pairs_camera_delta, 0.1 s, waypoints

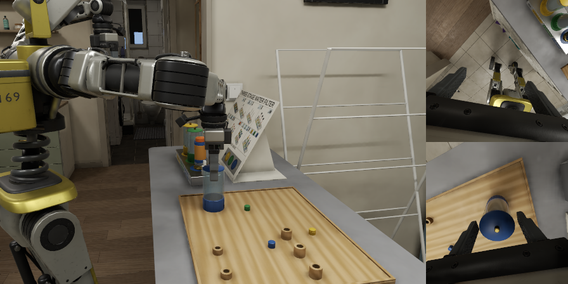R 1 77 898, 0 97 24, -4 -24 97, 72. L -379 -259 1210, 0 97 25, 71 18 -68, 110. Base. Camera 414, 0 -97 -25

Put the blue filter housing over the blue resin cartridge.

R: position x=+0 y=+13 z=+3 rotation rx=+0.1 ry=+0.2 rz=-0.5 | L: position x=+1 y=+0 z=+1 | base forward=+0 left=+0 turn_left=+0.0
